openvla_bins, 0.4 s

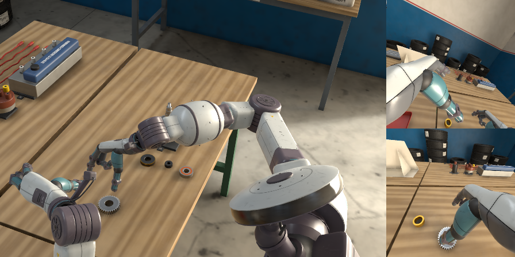R -299 159 1635, -35 89 29, -75 -46 47, 68, tips 22 -2 154, 21 118 155, 8 55 93. L -352 123 1243, -1 -11 99, 97 26 4, 119, tips 21 13 152, 30 -130 154, 6 -130 154. Camera 1293, 7 -78 -62

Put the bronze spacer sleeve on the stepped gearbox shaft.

86 176 100 129 113 116 147 128 128 128 128 128 128 128 128 128 128 128 128 128 128 128 255 128 128 128 128 128 128 128 128 128
